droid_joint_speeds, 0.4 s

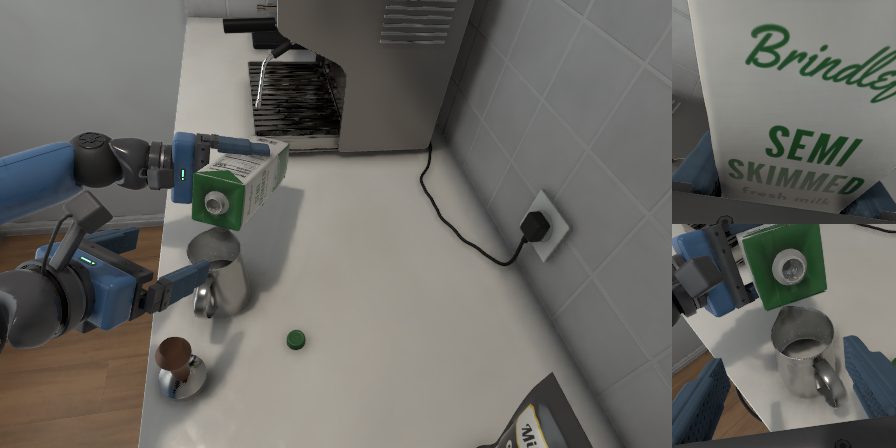R joints -34 4 106 -11 -54 -168, 562 72 154, 77 34 -54, 40 -92 0, 94. L joints 6 22 62 81 -37 23, 751 153 130, 84 -51 -17, -31 -20 -93, 70. Torso joints 818. Camera 486 -270 565, 50 46 -73, 75 -65 10

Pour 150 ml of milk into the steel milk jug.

[0.00, 0.00, 0.00, 0.00, 0.00, 0.00, 0.00, 0.00, 0.00, 0.00, 0.00, 0.00, 0.00, 0.29, 0.000]
